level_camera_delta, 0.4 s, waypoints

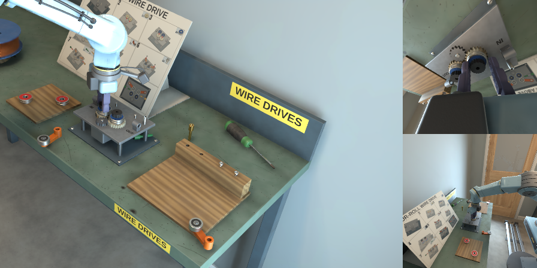R -158 617 921, -2 100 -1, -45 0 89, 32. Base. Camera 707, 8 59 81, 99 -14 0

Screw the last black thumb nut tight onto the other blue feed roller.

R509501505501415501500
